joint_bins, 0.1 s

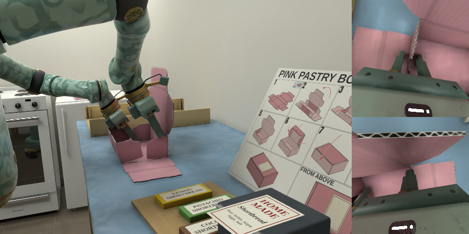R joints 112 7 -126 94 95 -70 123, 536 -40 82, 42 -8 -90, -18 -98 0, 0. L joints 63 43 -77 107 59 -80 79, 540 171 22, 53 -10 -84, -21 -98 -2, 33. Torso joints 337. Base. Camera 122 -868 317, 49 85 -20, 86 -50 -4

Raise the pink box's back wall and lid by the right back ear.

128 128 128 128 128 128 128 0 128 127 128 125 128 129 126 62 128 128 128 128
